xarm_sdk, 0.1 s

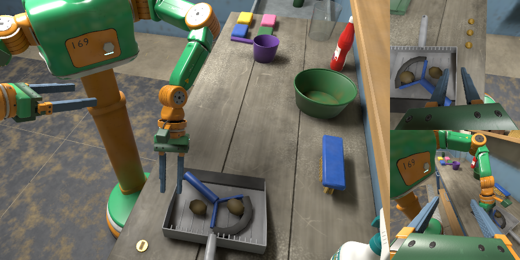R 315 -73 300, -29 84 -45, 94 35 5, 80. L 500 46 83, 47 -32 -82, -54 -84 2, 30. Camera 878 -62 691, -62 30 -72, 47 88 -4
right.set_servo_cartesian([315.3, -72.6, 300.1, 173.9, -63.1, 116.0])
right.set_gripper_position(850)
left.set_servo_cartesian([500.0, 45.5, 83.0, 178.6, -34.6, -31.8])
left.set_gripper_position(314)

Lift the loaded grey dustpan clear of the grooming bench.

right.set_servo_cartesian([315.3, -72.7, 300.1, 173.9, -63.1, 115.9])
left.set_servo_cartesian([503.8, 38.2, 80.0, 179.3, -35.8, -37.2])
